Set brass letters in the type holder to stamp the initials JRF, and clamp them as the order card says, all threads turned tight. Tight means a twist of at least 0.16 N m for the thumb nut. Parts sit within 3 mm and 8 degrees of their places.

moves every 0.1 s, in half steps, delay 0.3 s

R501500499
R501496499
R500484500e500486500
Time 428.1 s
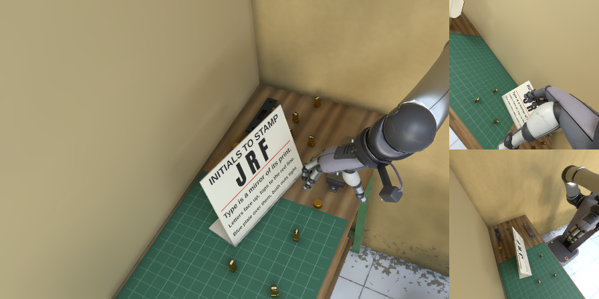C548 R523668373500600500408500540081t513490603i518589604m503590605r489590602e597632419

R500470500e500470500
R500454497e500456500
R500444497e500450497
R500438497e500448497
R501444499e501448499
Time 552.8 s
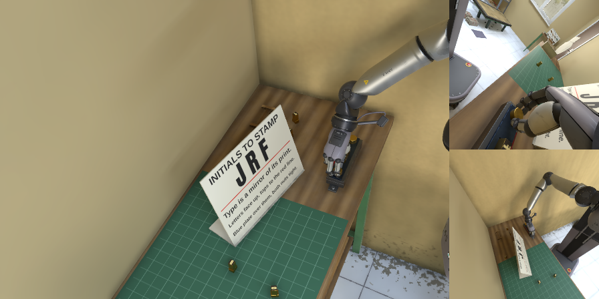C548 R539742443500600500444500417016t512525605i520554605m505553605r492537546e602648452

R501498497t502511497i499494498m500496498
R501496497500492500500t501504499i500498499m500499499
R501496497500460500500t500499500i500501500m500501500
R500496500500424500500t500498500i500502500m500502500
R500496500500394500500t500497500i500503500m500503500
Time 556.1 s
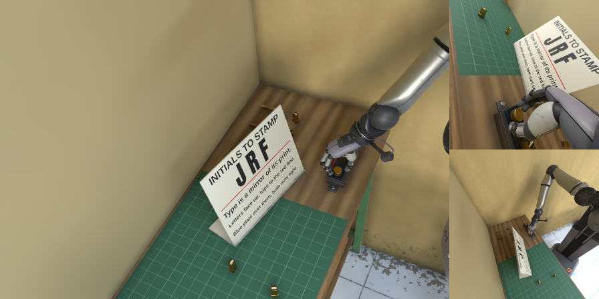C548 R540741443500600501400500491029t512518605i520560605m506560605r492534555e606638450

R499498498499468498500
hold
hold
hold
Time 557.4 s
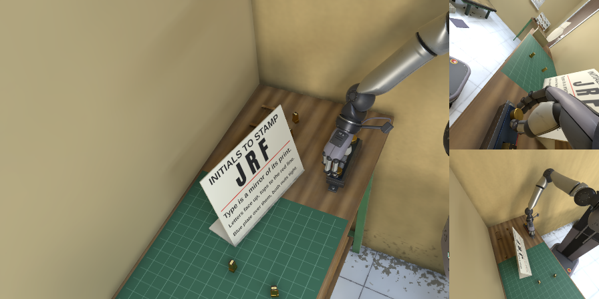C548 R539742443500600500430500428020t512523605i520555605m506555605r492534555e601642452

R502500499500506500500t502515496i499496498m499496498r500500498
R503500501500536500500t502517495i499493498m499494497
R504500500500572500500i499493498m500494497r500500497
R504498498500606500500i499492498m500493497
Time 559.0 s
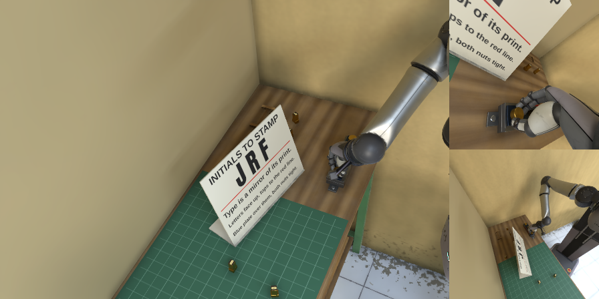C548 R539742443500600499477501597015t512526604i520554606m505553605r492534548e600654453

R497498499502632499500t503514496r500501499
R499498498502632499500
R499496498502632499500
R499498498500632500500
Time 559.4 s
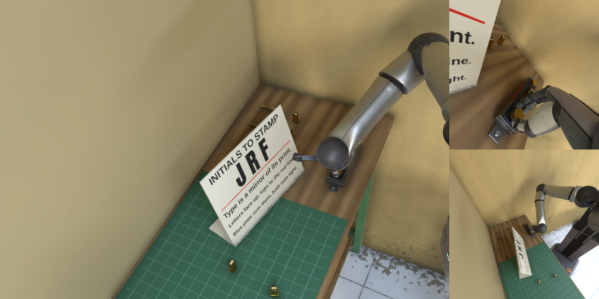C548 R539742443500600500556500583015t511525604i520554606m505553605r492535548e585663454

R498498501500632500500
R498498501500630500500
R500496500500630500500
R500496500501632502500
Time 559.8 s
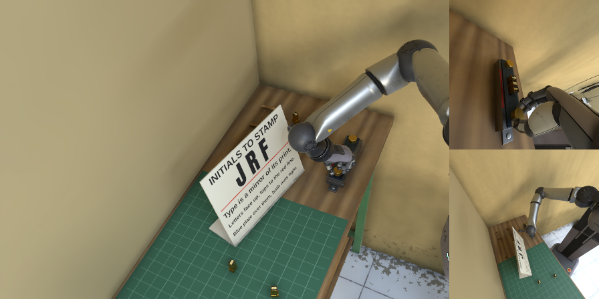C548 R539742443500600500599500514015t511525604i520553606m505553605r492536547e579666453

R500498500501632502500
R500498500500632500500
R500498500500632500500
R503498501500632500500
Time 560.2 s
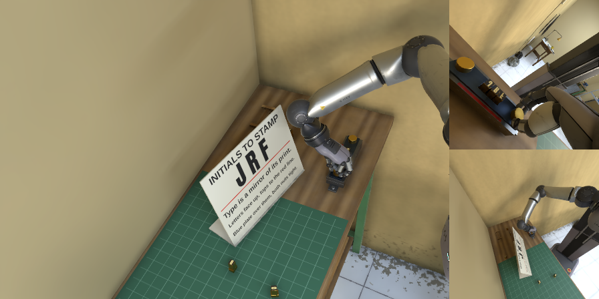C548 R539742443500600500577500436015t511525604i520554606m505553605r492536547e582664454

R503498501500632500500
R504498498500630500500
R504498498500630500500e560436486
R503498496501632502500
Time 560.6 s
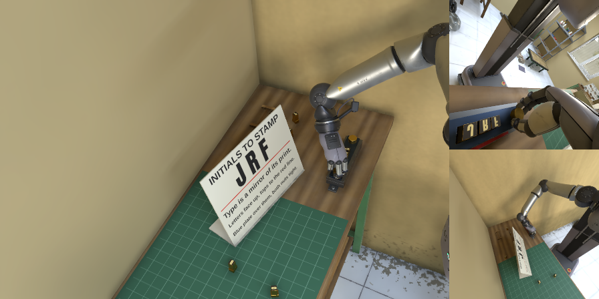C548 R539742443500600500505500400015t512525604i520554606m505553605r492536547e592658454

R501496497502630499500
R500498496502616499500
R500498496500600500500
R497498495499570503500
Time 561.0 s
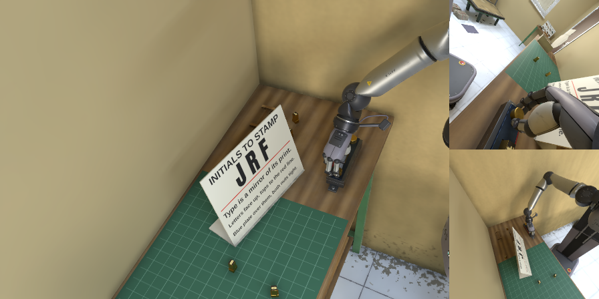C548 R539742444500600500430500429015t512525605i520554606m505553605r492536547e604647452

R497498495
R497498495501512502500
hold
hold
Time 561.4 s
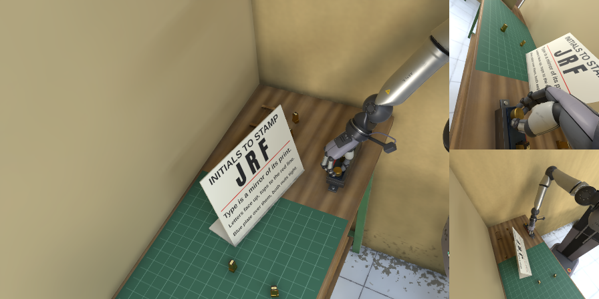C548 R539742443500600500402500479015t511525605i520553606m505553605r492536547e606640450

hold
R498496496t504514496i499493497m500495498
R500494496500494500500t502506499i499497499m500498499
R498494496500472500500t500499500i500501500m500501500
R498492496500444500500t500498500i500502500m500502500
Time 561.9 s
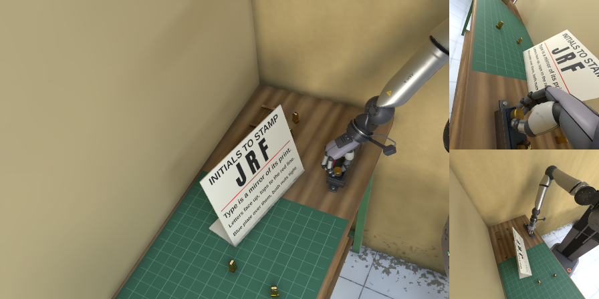C548 R539742443500600500402500481015t511525605i520553605m505553605r492536547e606639450

R499494498500418500500t500498500i500503500m500503500
R500496500500396500500t500497500i500504500m500504500
R498500501499380498500t500495499i500505500m500505500r500499503
R498500501499372498500t501497499r500499504
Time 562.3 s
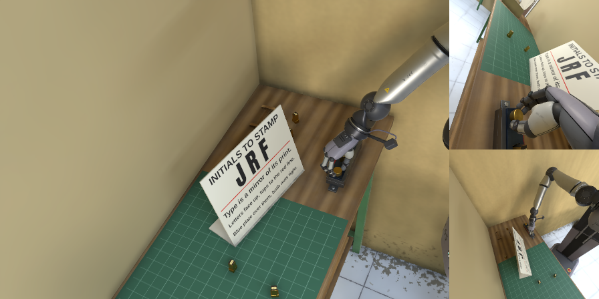C548 R539741443500600500408500460020t511522605i520555605m505555605r492536547e608641450

R500500500499370498500r500499505
R499498498500370500500t501500500r500499505
R499498498500370500500r500499504
R499498498502370499500r500499503
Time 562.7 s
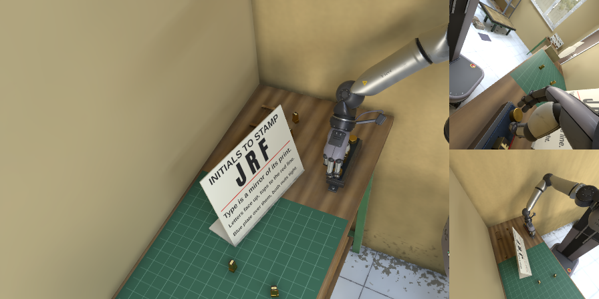C548 R539742443500600500460500408029t512518604i520560605m505560605r492535550e603650452

R499498498501370497500e436542498
R501498497501370497500
R503500496501372497500
R500498496500372500500
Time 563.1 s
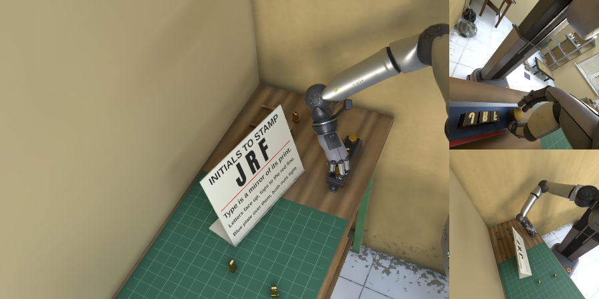C548 R539741443499600500540500408029t512518604i520560605m505560605r492534555e590658454

R500498496500370500500
R500498496500370500500
R501498497502370499500
R500498496502372499500
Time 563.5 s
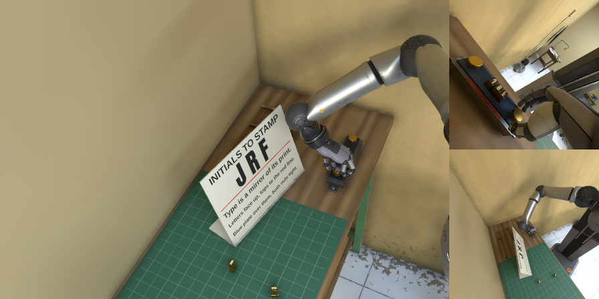C548 R539741443500600500594500467029t512518604i520560605m505560605r492534555e581664454

R500498496500372500500
R501498497500370500500
R501498497500370500500
R501498497500370500500
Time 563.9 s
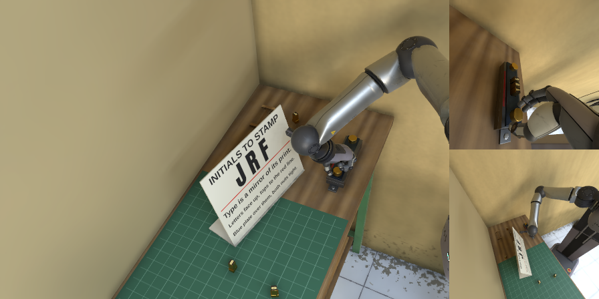C548 R539741443500600500589500546029t512518604i520560605m505560605r492534555e579664453

R502498499500372500500
R504498498500370500500
R504498498500370500500
R502498499500370500500e592438481
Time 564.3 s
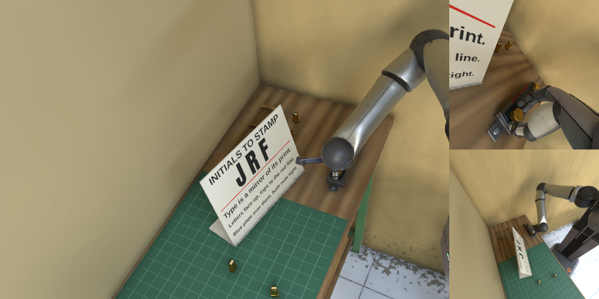C548 R539741443500600500526500597029t512518604i520560605m505560605r492534555e586661454

R501498502501370502500
R499496503501370502500
R496498502501370502500
R493498499500370500500e506448490
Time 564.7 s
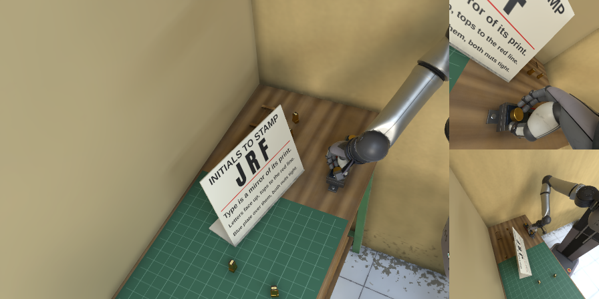C548 R539741443500600499448501585029t512518604i520560605m505560605r492534555e603653453

R496500497500370500500
R499502498500370500500
R502502499498376501500
R500500500498386501500
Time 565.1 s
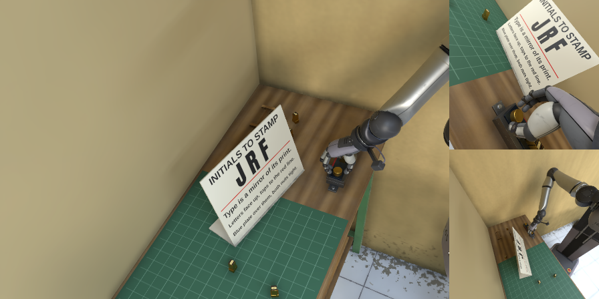C548 R539741443501600501402500519029t512518604i520560605m505560605r492534555e611643449

R498500501497412499500
R498498501499450498500
R499498498499480498500
hold
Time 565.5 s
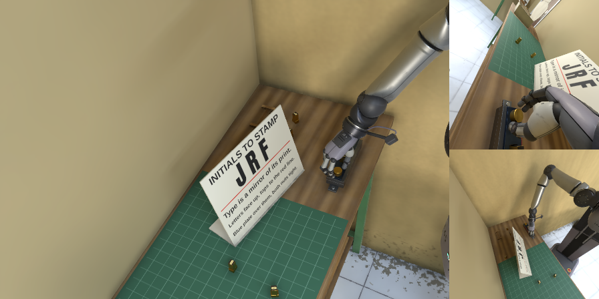C548 R539742443499600501416500446029t512518604i520560605m505560605r492534555e600636451

hold
hold
hold
hold
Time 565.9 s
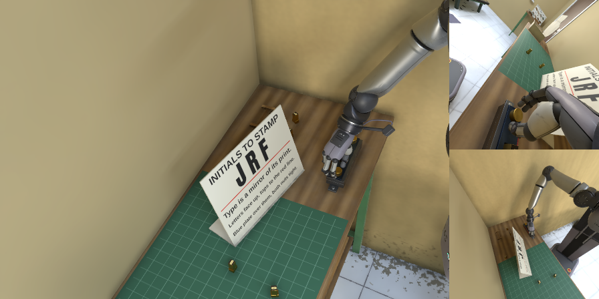C548 R539742443500600500425500434029t512518604i520560605m505560605r492534555e597637452

R501502497t500505500i500495500m500495500
hold
R500504500i500495500m500495500
Rt500504500i500495500m500495500
R499502498t500504500i500495500m500495500
Rt500499500i500499500m501500500
R502500499t501508497i499496498m500497498r500500499
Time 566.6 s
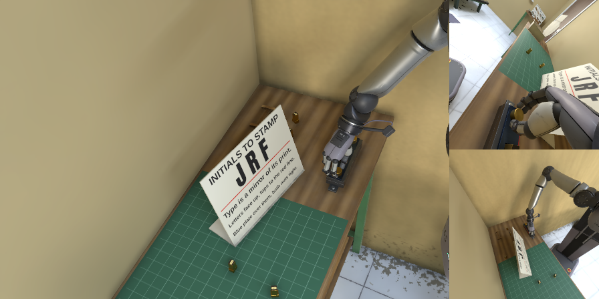C548 R539742443500600500425500434020t512522604i520555605m505555605r492534555e597638452

R502500499500506500500t502517494i499492497m500493496r500500498
R504500498500536500500t502522492i498489496m499490495r500500497
R506500494500568500500t502520493
R503498494500592500500m500490496r500500498
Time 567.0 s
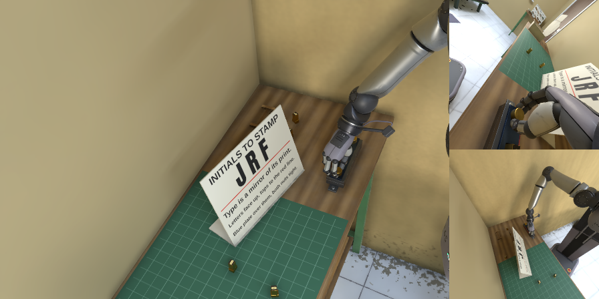C548 R539742443500600500424500435017t513524604i520553605m505554605r492534555e597638452

R499498494502602499500r500500498
R498496496502610499500r500500498e566536488
R500494500500618500500
R500494500500624500500m499489496r500500498
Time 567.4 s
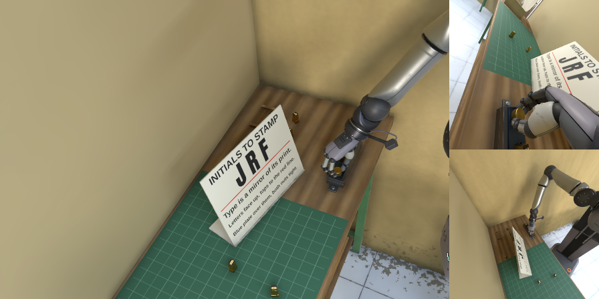C548 R539743443500600500404500472015t512525604i519552605m505553605r492534552e602638451

R502494499501628502500
R502496499501628502500
R502496499503628501500t503520493r500501499
R501496497502628499500
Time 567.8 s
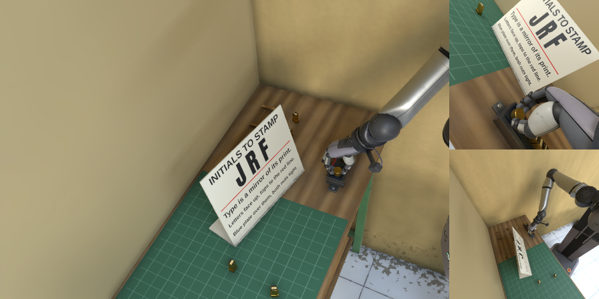C548 R539743443501600500410501544015t512525604i519553605m505553605r492534549e611645449

R501496497502626499500
R499496498502626499500r500501499
R499496498502626499500
R499496498502628499500
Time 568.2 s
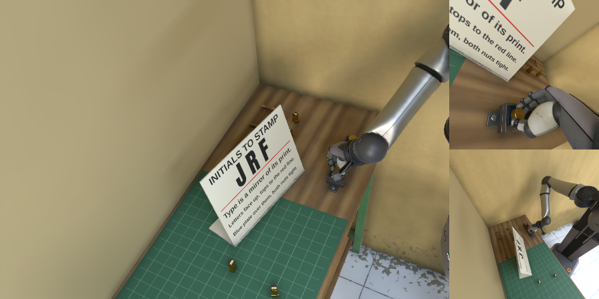C548 R539743443500600499470500595015t513525604i519553605m505553605r492534548e602654453

R499496498502628499500
R499496498502628499500
R499496498500628500500e466510496
R499496498500628500500
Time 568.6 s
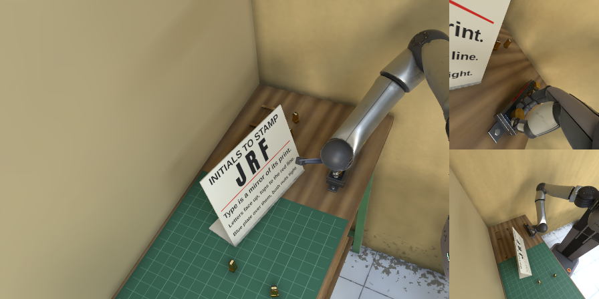C548 R539743443500600500548500588015t513525604i519553605m505553605r492535547e585661454

R499496498500628500500
R499496498500626500500
R500496500501626502500
R500496500501626502500
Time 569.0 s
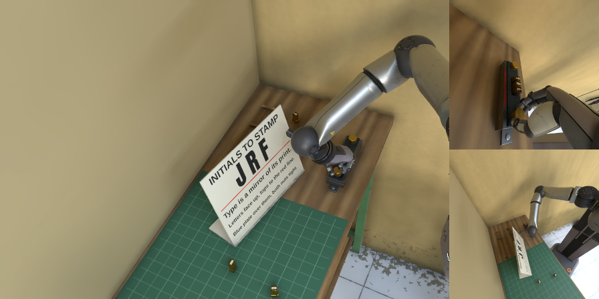C548 R539743443500600500596500526015t513525604i519553605m505553605r492535547e578663453

R500496500500628500500
R500496500500628500500
R502494499500628500500
R502492499501628502500
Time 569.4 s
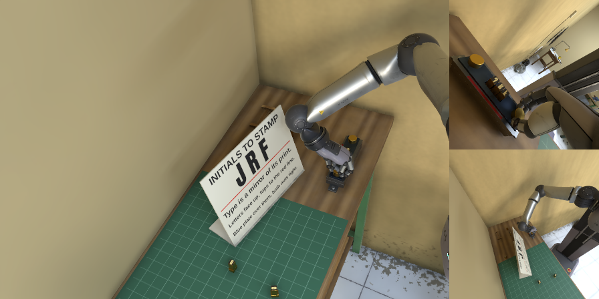C548 R539743443500600500586500449015t513525604i519553605m505553605r492535547e579662454

R502492499501628502500
R501492497500626500500
R501494497500626500500
R501494497500620500500
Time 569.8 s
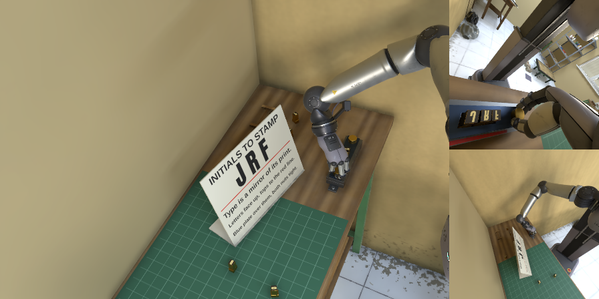C548 R539743443500600500523500403015t513525604i519553605m505553605r492535547e589659454

R501494497501612502500
R500496496501582502500e538462486
R500496496500544500500t502516495i499491497m500491496r499501499
Rt503513496i499492498m500492497
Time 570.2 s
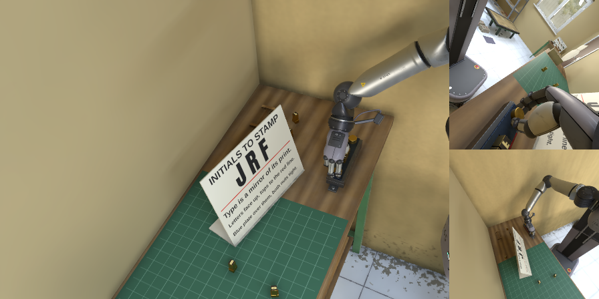C548 R539742443500600500448500415015t513526604i520553605m505553605r492535547e604654452

Rt504515495m500491496
Rt505518493i498492497m500490495
Rt505521493i498490497m499489495
Rt506520493
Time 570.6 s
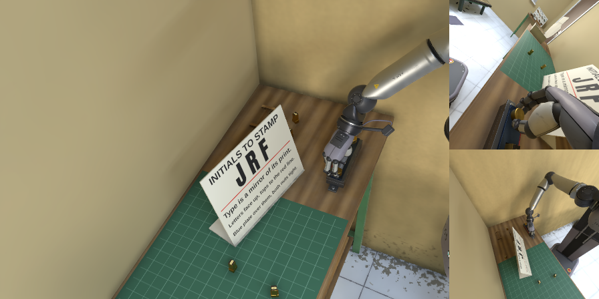C548 R539743443501600500426500432015t510525604i520552605m505553605r491536546e608649451

hold
R499494498i498491496
hold
R499494498501514502500t507526489i498488495m500487493
R499494498501532502500t507528488i498486495
R499494498500548500500t507529487i497485494m501485493
R499494498500556500500
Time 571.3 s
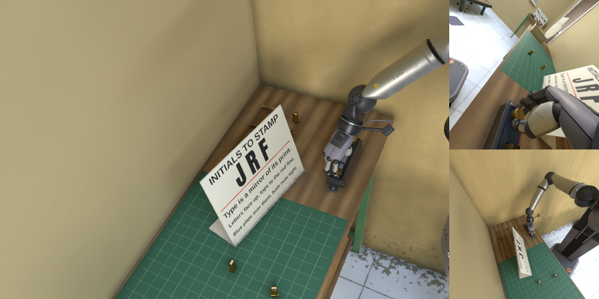C548 R539743443500600500426500432014t510525604i520552605m504552605r491536546e608649451

R499494498500558500500
R501494497500558500500
R501494497500554500500t511529487i496484494m497484491
R501494497500550500500e443442503
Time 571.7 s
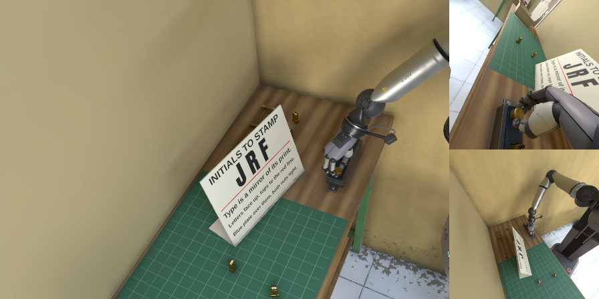C548 R539742443500600500410500457014t509526604i521552605m506553605r491536546e610646450

R500494496500544500500
R500494496500528500500t513528487i497482493m502489495
R499494494i497480492m503495498
hold
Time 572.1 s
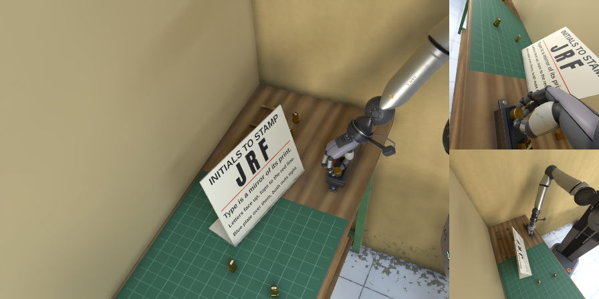C548 R539742444500600500401500489010t508528603i520554606m502547603r491536546e605638450

hold
Rt512527487i493480491m500494497
hold
hold
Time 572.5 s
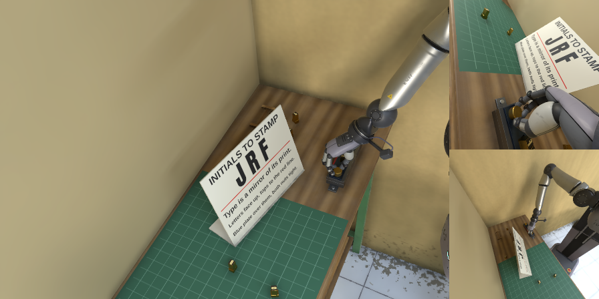C548 R539742445500600500400500497009t510528603i524553606m505546602r491536546e601635450

Rm500496499
R499494485i504481493m500499500
hold
hold
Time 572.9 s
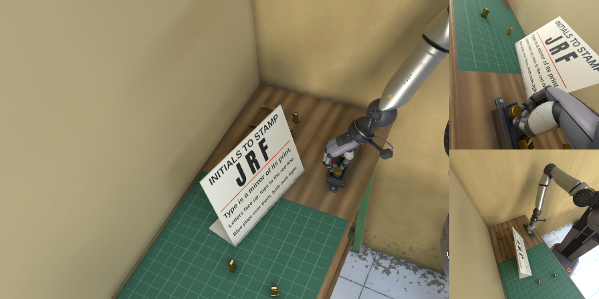C548 R539742445500600500400500498007t511529603i513553605m505543601r491536546e601635450

Rt506518493i498486495
Rt501504499i496496499m500501500
Rt500499500i497501500m500502501
Rt502498500i499502500m500503501
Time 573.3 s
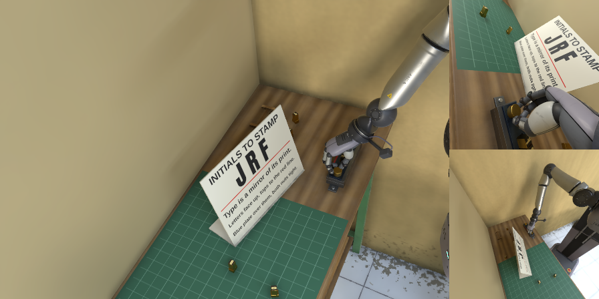C548 R539742446500600501400500498006t512529603i521554606m505543601r491536546e600635450

Rt502498500i499503500m500504501
Rt502495500i499504499m500509501r500500501
R500498487t502492500i500506499m501515502r500499504
Ri502503499m501518503r501497505
